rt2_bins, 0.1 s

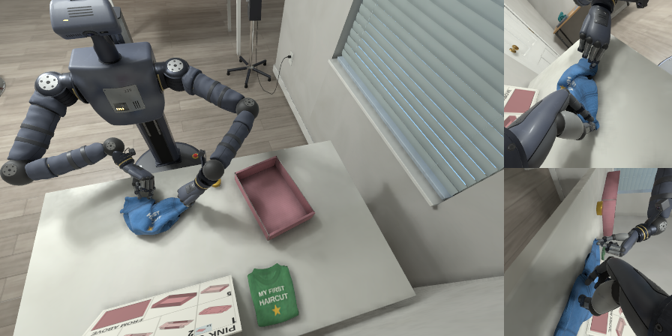R 469 -3 811, 74 -21 -64, 29 96 2, 10, tips 15 29 124, 15 65 125, 6 44 74, -10 40 66, -21 39 59. L 529 175 808, 0 -3 -100, -10 99 -3, 0, tips 14 -39 125, 17 -52 126, 6 -45 63, -10 -43 56, -22 -42 51. Base. Camera 955 269 1677, -50 18 -85, 27 96 5

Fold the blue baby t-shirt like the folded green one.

0 128 128 124 128 128 128 226 128 128 128 128 128 128 128 128 128 128 128 128 128 128 128 128 128 128 128 128 128 255 128 128 128 128 128 128 128 128 128 128 128 128 128 128 128 128 128 128
